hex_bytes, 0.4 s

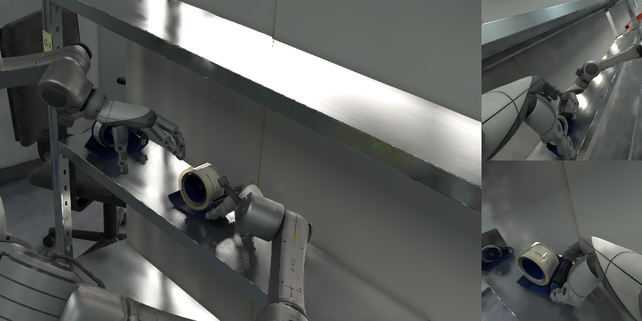R 11 809 1330, -61 61 51, 58 -10 81, 63, tips 13 14 134, 23 94 135, 5 92 136, -12 90 131. L -134 677 1270, 37 93 -2, -93 37 -7, 104, tips 9 10 133, 25 -112 135, 6 -113 135, -11 -113 131. Camera 849, 3 46 89, 100 -7 0

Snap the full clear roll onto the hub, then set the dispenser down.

7C780182B7E480A7FB89B80D7FA8008008008008008008008008008008038027FD800800800000800800800800800800800800800800800800
